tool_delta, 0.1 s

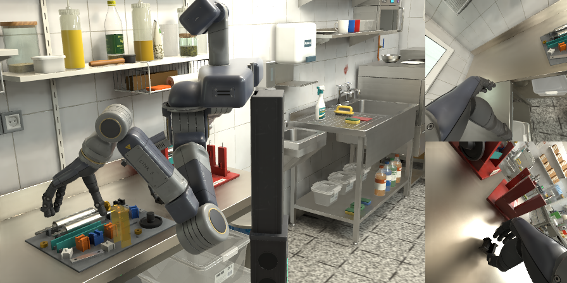R -254 729 1848, 15 99 -9, 63 -2 78, 38, tips 15 21 124, 21 73 125, 4 73 125, -12 74 122, -28 76 109. L -317 405 945, 0 100 0, 98 0 -19, 96, tips 15 12 123, 21 -106 124, 4 -106 125, -13 -107 122, -28 -104 102. Base. Camera 768, -1 26 97, 100 3 0

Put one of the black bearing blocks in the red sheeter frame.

R501500506500500500499t500500500i501500500m500500500r500501500l500500500 L500500500
